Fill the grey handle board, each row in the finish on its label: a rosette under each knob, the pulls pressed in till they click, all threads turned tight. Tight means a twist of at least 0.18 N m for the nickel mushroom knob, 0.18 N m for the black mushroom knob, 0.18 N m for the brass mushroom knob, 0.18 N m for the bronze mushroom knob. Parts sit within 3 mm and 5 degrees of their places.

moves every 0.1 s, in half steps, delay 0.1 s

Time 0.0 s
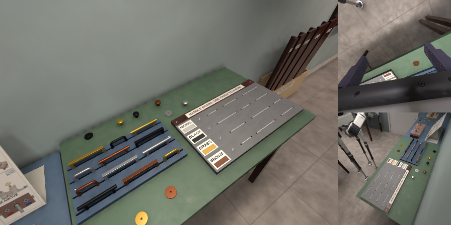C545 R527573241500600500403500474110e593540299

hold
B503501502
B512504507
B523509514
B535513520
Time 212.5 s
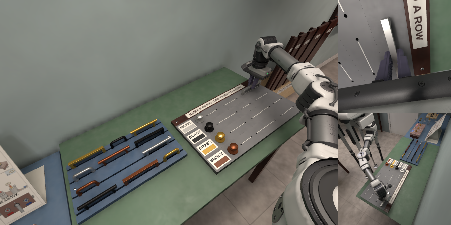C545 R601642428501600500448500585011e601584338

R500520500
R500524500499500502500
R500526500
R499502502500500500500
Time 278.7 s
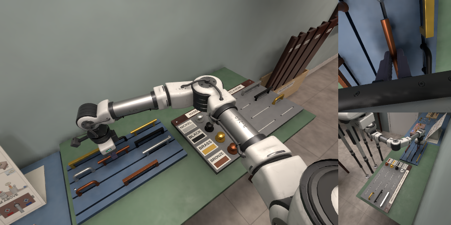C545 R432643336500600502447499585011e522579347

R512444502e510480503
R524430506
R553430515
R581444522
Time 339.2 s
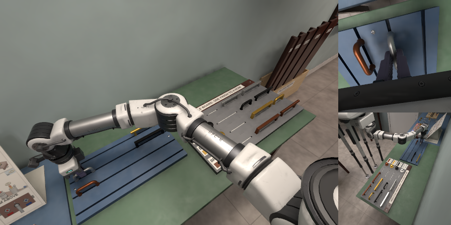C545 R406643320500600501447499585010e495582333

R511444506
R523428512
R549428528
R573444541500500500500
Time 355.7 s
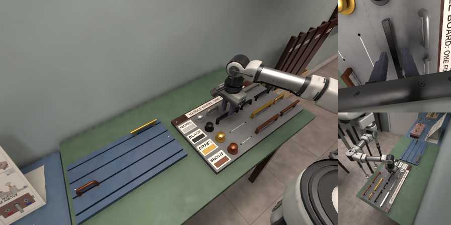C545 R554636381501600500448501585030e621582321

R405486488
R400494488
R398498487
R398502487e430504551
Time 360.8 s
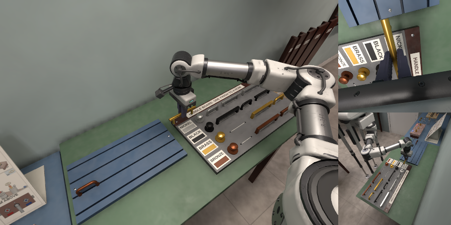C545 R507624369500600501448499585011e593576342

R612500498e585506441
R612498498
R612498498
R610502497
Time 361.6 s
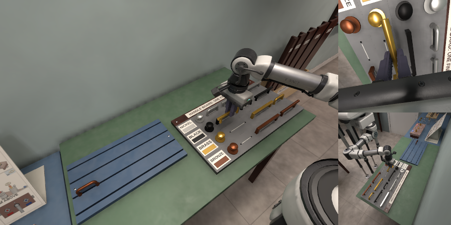C545 R555626367500600500448499585011e627580312

R540554501
R513542500
R502522501
R500506500
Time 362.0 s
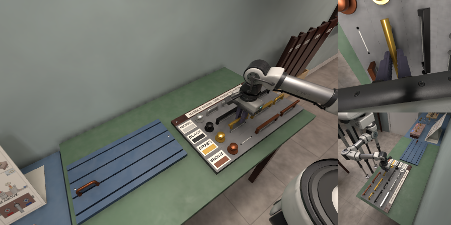C545 R565637367500600500447500585011e631586305

hold
hold
R500502500
R503506499
R504508500
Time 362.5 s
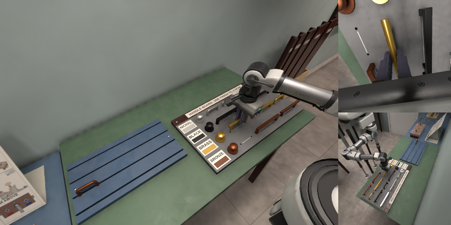C545 R565638367500600500448500585011e631586305

R504508502
R502510501
R500512500
R498512499
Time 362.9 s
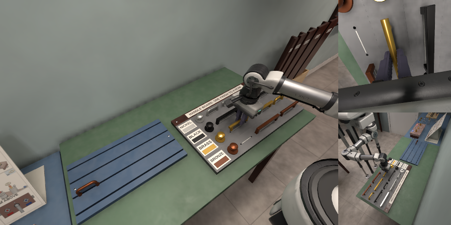C545 R566640367500600500448500585011e631587304

R500514500
R500514500
R500508500
R501510498
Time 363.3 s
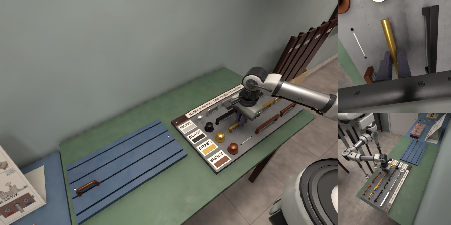C545 R566643367500600500448500585011e631588304

R501514498
R500518500
R502522501
R499502502500500500500
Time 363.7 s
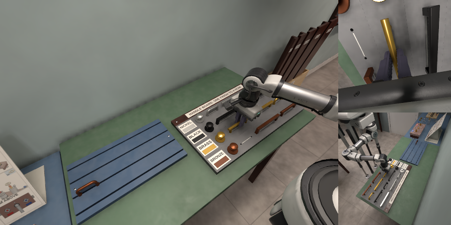C545 R566643367500600501448499585011e631589304

R500500500498500499500
hold
hold
hold
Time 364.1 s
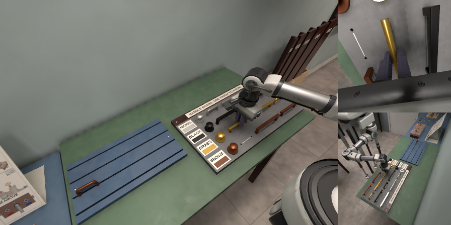C545 R566643367500600500448500585011e632589304

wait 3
R502500501498500499516
hold
hold
R500500500500500500500
hold
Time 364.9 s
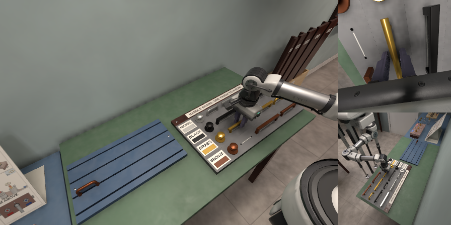C545 R566643367500600500448500585027e631588304

hold
hold
hold
R500482500
R495462497500500500503
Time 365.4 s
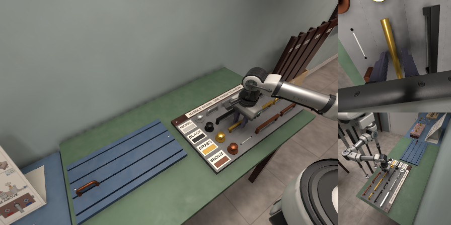C545 R566643367500600500448500585027e631588304

R469454486
R439456474
R417470465
R406488459
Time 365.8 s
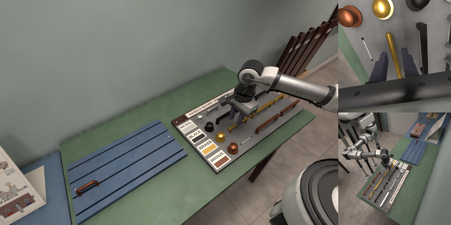C545 R557633363500600500448500585030e630584308

R403498458e458502557
R403500458
R402500459
R400500458
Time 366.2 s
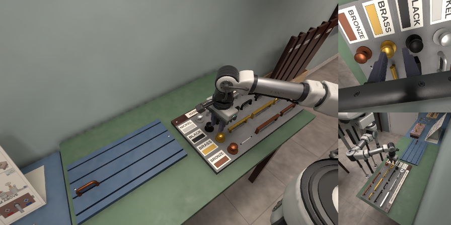C545 R535632355500600500448500585030e621582320

R400500458
R400502458
R402500459e416498560
R402500459e409500556
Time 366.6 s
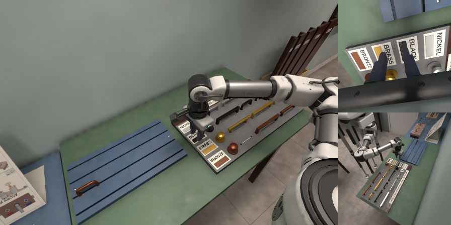C545 R513632346500600500448500585030e605580335

R400500458e400496551
R400500458e397494545
R402500459e390494537
R402498459e389494530
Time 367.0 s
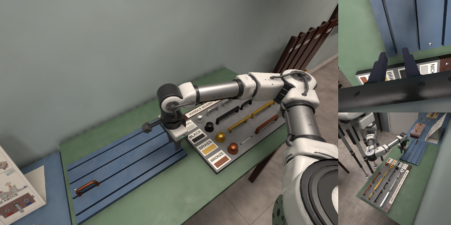C545 R491632337500600500448500585030e584579347

R403500458e387496522
R402500459e386500514
R402500459
R400502458500500500500
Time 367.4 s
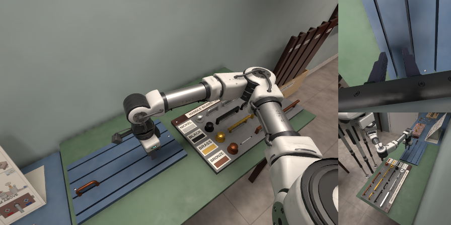C545 R469632328500600501448500585030e559578352

R400502458
R400498458
R403498458
R403500458
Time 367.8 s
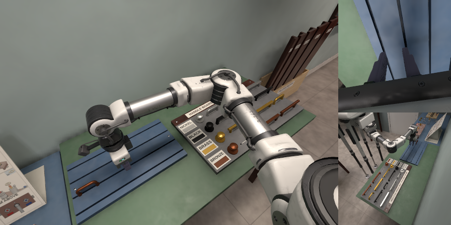C545 R447632320501600501448500585030e535577351

R400502458
R400500458
R405502461e411504455
R414504466e424508455
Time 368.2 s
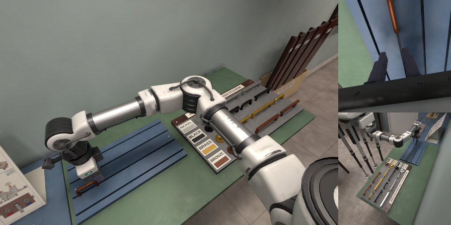C545 R426632311501600501448500585030e513576344

R441512475e444512466
R468516488
R488512496
hold
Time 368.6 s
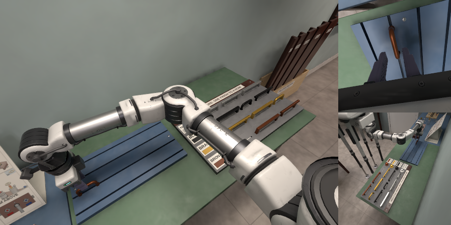C545 R415635306500600501448499585030e500578336

hold
hold
hold
R497510501
R496522500
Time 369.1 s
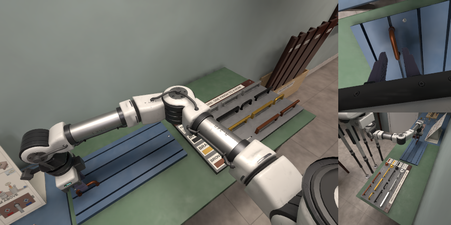C545 R414635306500600501448499585030e500579336

R496530500
R496530500
R498524499
R500516500500498500500
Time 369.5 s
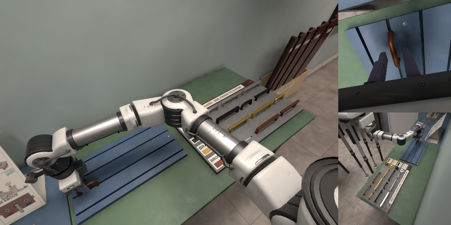C545 R413641306500600501448499585030e499581336

hold
R500502500
R500500500500500500470
hold
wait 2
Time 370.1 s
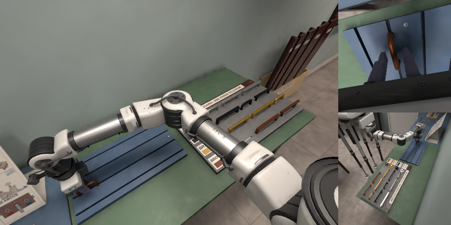C545 R414643306500600501447499585030e499582336

hold
hold
hold
hold
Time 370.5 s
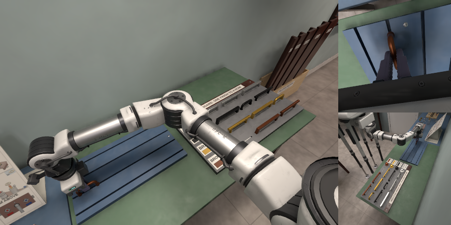C545 R414643306500600501447499585010e499582336

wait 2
R500486500
R502470501
R510448503
R524432506
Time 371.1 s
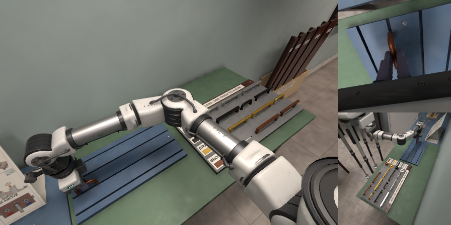C545 R414639307500600501447499585010e499581336

R549432515
R575444521
R593464529
R602482529
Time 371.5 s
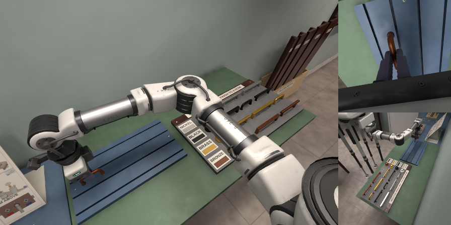C545 R426625310500600501447499585010e508574341

R604494530
R604500530e602506534
R604500530500500500500e603510527
R606500531e609510521
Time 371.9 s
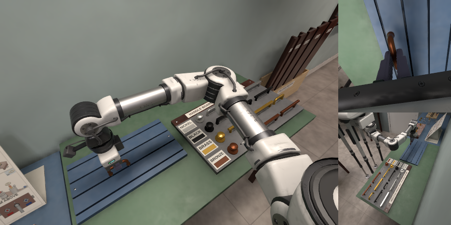C545 R449624316500600501447499585010e530573349

R606500531e606510513
R604502530e610508506
R604502530e612508498
R606502531501502498500
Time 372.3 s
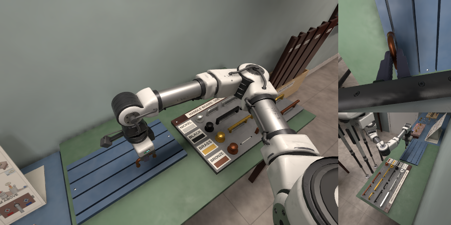C545 R472624322499600501447499585010e553575352

R604500530
R604500530
R604502530
R604502530
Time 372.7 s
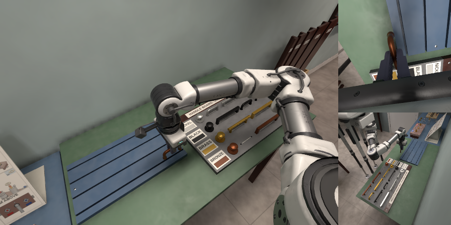C545 R495624328500600501448499585010e579577348

R602500529e619484441
R602500529e616476430
R602498529
R601498531500500500500
